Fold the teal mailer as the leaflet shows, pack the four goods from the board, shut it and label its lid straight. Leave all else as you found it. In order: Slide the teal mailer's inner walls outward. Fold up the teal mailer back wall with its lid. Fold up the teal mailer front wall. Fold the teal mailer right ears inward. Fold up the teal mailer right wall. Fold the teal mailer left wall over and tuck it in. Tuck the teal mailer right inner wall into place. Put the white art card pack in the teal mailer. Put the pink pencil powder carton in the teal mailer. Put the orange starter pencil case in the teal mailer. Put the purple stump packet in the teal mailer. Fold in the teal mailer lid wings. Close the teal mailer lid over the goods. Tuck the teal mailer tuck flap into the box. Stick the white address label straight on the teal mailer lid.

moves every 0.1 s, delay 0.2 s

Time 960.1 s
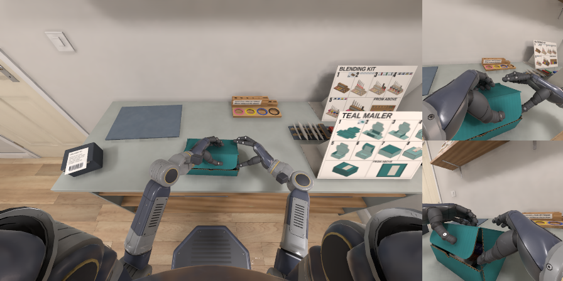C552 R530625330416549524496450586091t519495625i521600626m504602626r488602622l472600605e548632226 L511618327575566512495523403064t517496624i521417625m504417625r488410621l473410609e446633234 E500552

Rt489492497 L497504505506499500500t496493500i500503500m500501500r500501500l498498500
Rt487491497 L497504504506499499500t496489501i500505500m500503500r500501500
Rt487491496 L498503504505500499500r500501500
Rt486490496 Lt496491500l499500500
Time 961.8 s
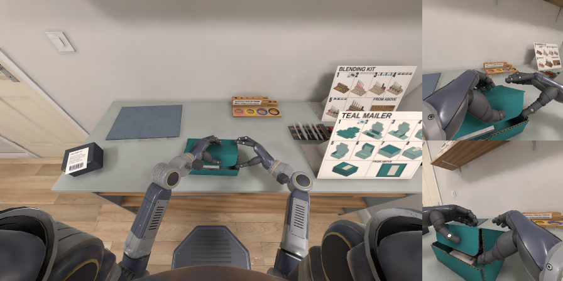C552 R530625330416549525496450586089t519497625i521600626m504602626r488602622l472600605e548632226 L510620329573566519496532405060t519494624i521420625m504418625r488415621l473414609e445633231 E500552

R500500500t481483492 Lt494491500
Rt483484492 Lt494490500
Rt485485492
L500501501t494489499
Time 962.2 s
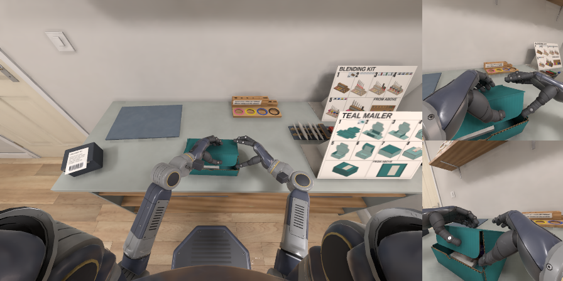C552 R530624330416548525497451587093t515493624i521600626m504602626r488602622l472600605e549632226 L510620329573566519496532405062t518494624i521417625m504417625r488416621l473414609e445633231 E500552

Lt494489499
R504506499501499498500 L499501502t494489499
R506509499502499497500 L498502504t494489499
R506511499502498496500 L498502505r500502500
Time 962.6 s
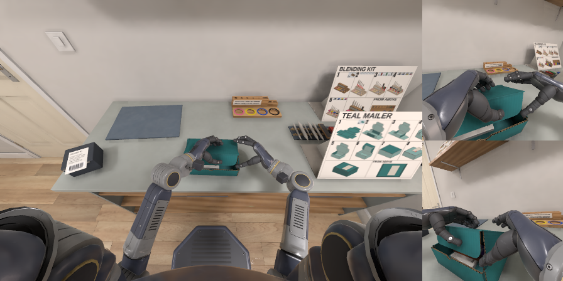C552 R529624330416548525497450587093t514493624i521600626m504602626r488602622l472600605e549632226 L510620328573566519496532405059t516491624i521417625m504417625r488416621l473414609e445633231 E500552

hold
Lr499501500
Rt480482491
Rt479482491
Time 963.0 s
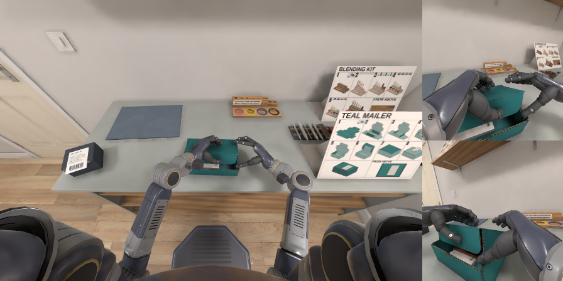C552 R530625330416549524495450586090t519496625i521600626m504602626r488602622l472600605e549632227 L510620329573566519496532405057t515489624i521417625m504417625r488417621l473414609e445633232 E500552

Rt478482490 L499502503501499500500
Rt477481490 L499506500503499502500t496491499
R503506499 L499510497505498504500l500501500
R505502499t477481489 L500510497505498505500t496491499
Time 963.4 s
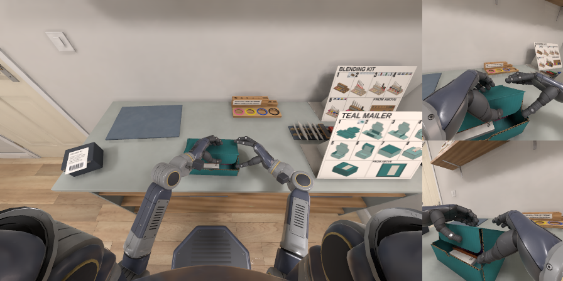C552 R530625330416549524495450586090t520496625i521600626m504602626r488602622l472600605e549632227 L510620329572566520496533406057t514489624i521417625m504417625r487417621l473414609e445633231 E500552

R508496499t477480489 L500509497503498505500i500501500m500501500r500503501
R516490500t478481489 L500510498502497505500
R520488499t483486491 L500510498502497505500t497493499r499505500
R513489499t507505504 L500508497t499494500r499507500l499502501
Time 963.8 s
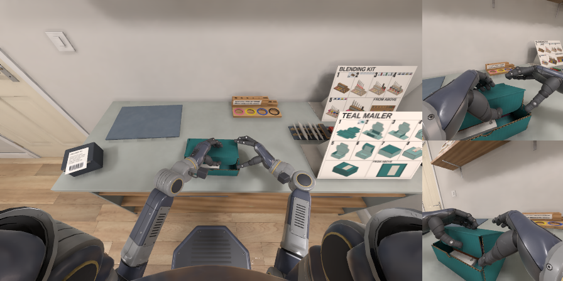C552 R531623329417550524495450586096t513490623i521600626m504602626r488602622l472600605e549632227 L510623328568569526496539408054t514487624i521417625m504417625r488414622l473414609e443632227 E500552

R504496499t516513509 Lt500495500r499508499
R500499500t516513508 L499504499499500500500r499510499
R499499500500500500500t509509504 Lt501494500l499503501
Lt501494500r499511499
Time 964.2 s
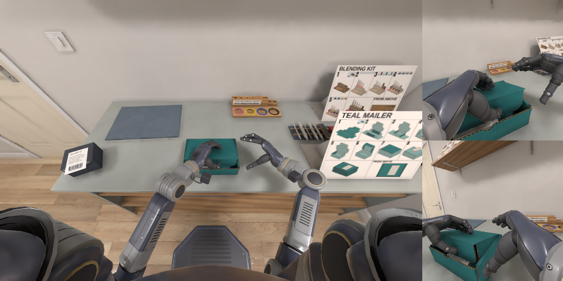C552 R536620329417551524494449586096t509486622i521600626m504602626r488602622l472600605e549633230 L509625327564571530496542409055t512488624i521418625m504418625r488412622l473414609e442631224 E500552

Lt502494500r499512499
R500500499 Lr499512499
L500503499t502494499r499513499
R502497500t500505500i500499499m500496500r500495500l500495502 L500503499497499500500t502494499l500502500
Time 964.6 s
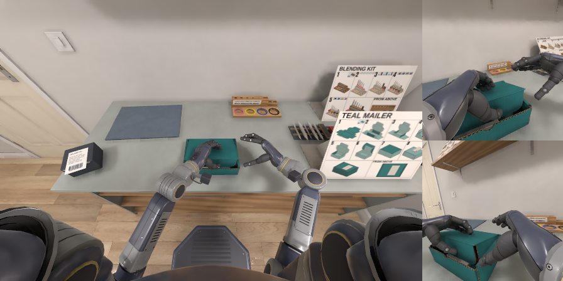C552 R536620329417550524494449586094t514492624i521600626m504602626r488602622l472600605e549633230 L509625327564571530496542409055t513489625i521418625m504418625r488414622l472415610e442631224 E500552

R508488502t500510500i500492499m500489500r500489500 L500502499492498501500t503493499r500514499
R515479504t500512500m500489500r500488500l500493503 L500501500488498501500r500514499
R519475506t500511500i500494499m500488500r500488500l500494502 L501501500486497501500r500515499
R518477506t500511500i500492499m500488500r500489500l499494501 L501501500485497502500t501491500r500515498
